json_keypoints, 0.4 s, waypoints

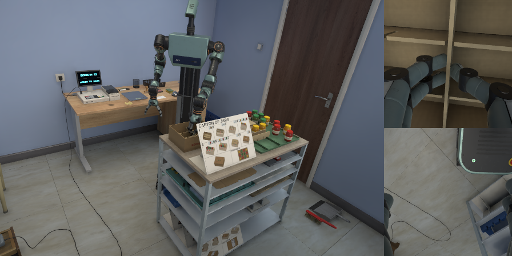R 98 -279 801, 0 1 -100, -9 100 1, 126, tips 0 -75 146, 12 74 147, -12 74 147. L 582 166 924, 7 -8 -99, -70 71 -11, 0, tips 0 9 145, 12 -7 146, -12 -7 146. Base. Camera 2151 357 1751, -89 -11 -45, -17 98 9
{"right": {"points": [97.8, -280.0, 921.4, 104.2, -351.6, 800.7, 91.7, -206.0, 802.1], "thumb": [0.0, -74.9, 145.6], "index": [11.5, 73.7, 146.7], "middle": [-11.5, 73.7, 146.7]}, "left": {"points": [573.6, 175.2, 1043.3, 575.5, 173.0, 922.9, 589.5, 158.8, 925.1], "thumb": [0.0, 9.2, 144.7], "index": [11.5, -7.0, 146.3], "middle": [-11.5, -7.3, 146.1]}, "base": [0.0, 0.0, 0.000]}

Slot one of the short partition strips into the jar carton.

{"right": {"points": [97.4, -279.2, 921.1, 103.8, -350.8, 800.4, 91.3, -205.3, 801.8], "index": [11.5, 73.6, 146.8], "middle": [-11.5, 73.6, 146.8]}, "left": {"points": [573.2, 175.1, 1042.6, 571.5, 176.8, 921.6, 593.2, 154.8, 925.0], "thumb": [0.0, 15.5, 144.8], "index": [11.5, -14.6, 146.5], "middle": [-11.5, -14.8, 146.3]}, "base": [-0.5, -0.6, 0.000]}
